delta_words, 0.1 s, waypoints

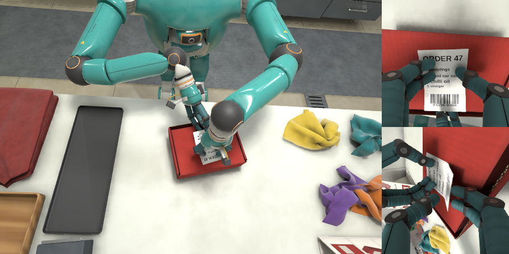R 89 634 307, 43 62 -65, -34 78 52, 17, tips 0 -17 145, 12 17 147, -12 17 147. L 110 648 228, 0 100 -1, -97 0 -23, 29, tips 0 24 145, 12 -23 146, -12 -23 147. Base. Camera 742, 6 90 43, 100 -7 0

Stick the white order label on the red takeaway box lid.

R left 2 down 1 away 6 ccw 4 open 1t500500500i500501500m500500500 L down 7 tipaway 0 open 3t500503501i500500500m500499501 B500500500
